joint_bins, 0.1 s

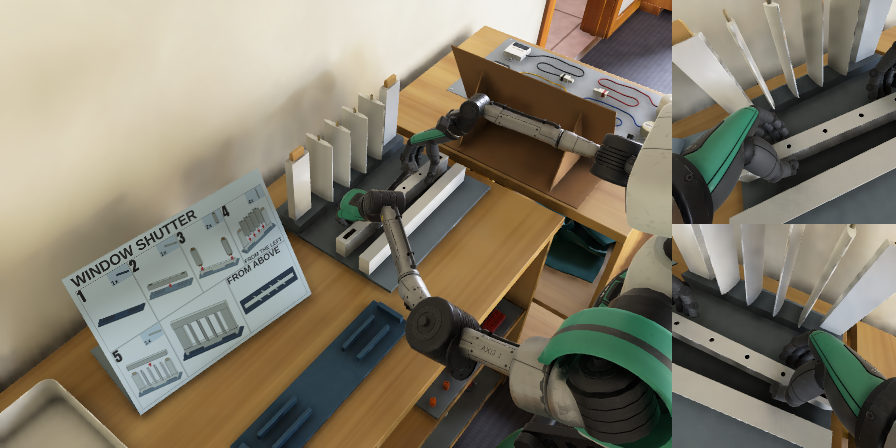R joints 59 38 -41 56 68 -59 9, 662 -295 50, -12 34 -93, 99 0 -13, 41, tips 15 19 125, 21 75 125, 4 74 126, -12 75 122, -27 77 109. L joints 67 -2 -60 48 34 -49 50, 667 -100 52, -1 -34 -94, -100 5 0, 41, tips 15 -19 125, 21 -75 126, 4 -75 126, -12 -76 122, -28 -78 109. Torso joints 234. Base. Camera 39 787 1174, 43 -54 -72, -78 -63 0

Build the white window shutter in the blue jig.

128 128 128 128 128 128 128 80 128 131 128 128 126 128 128 126 128 128 126 128 128 126 128 128 128 128 128 128 128 128 83 128 125 128 128 130 128 128 130 128 128 130 128 128 130 128 128 128 128 128
